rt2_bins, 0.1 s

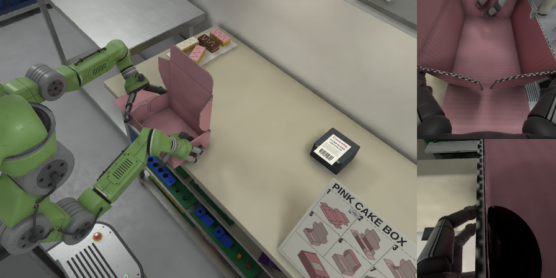R 545 -147 916, 68 0 -74, 1 100 0, 10, tips 18 -12 144, 18 15 143, -18 13 144, -18 -11 144. L 533 103 914, -1 -77 -63, -100 1 1, 126, tips 19 101 127, 18 -102 129, -18 -102 128, -18 103 128. Base. Camera 64 -734 1958, 41 45 -79, 75 -66 2

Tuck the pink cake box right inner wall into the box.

0 122 129 143 128 150 128 223 128 128 128 128 129 128 128 129 128 128 127 128 126 142 134 122 128 129 0 128 128 128 128 128 128 128 128 128 128 128 128 128 128 128
